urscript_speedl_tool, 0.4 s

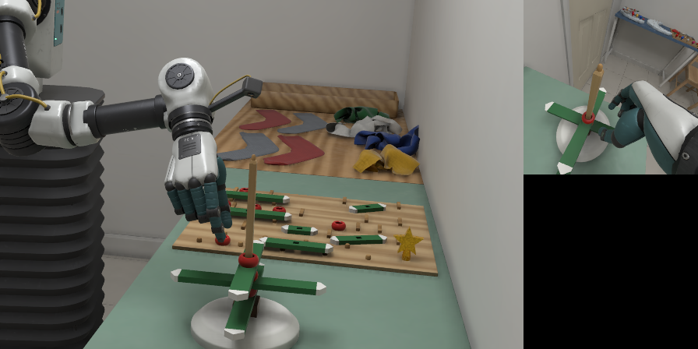R -37 354 983, 34 94 -5, -12 -1 -99, 23, tips 15 21 124, 15 74 126, 6 44 74, -10 40 66, -22 39 59. Base. Camera 513, 1 27 96, 100 -5 0

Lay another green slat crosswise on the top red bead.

speedl(in_tool([0.009, -0.169, 0.016, -0.04, 0.00, 0.13]), a=5)
rq_move(194)
set_thumb([0.000, 0.000, 0.000])
set_index([0.000, 0.000, 0.000])
set_middle([0.000, 0.000, 0.000])
set_ring([0.000, 0.000, 0.000])
set_little([0.000, 0.000, 0.000])
set_base([0.000, 0.000, 0.000])
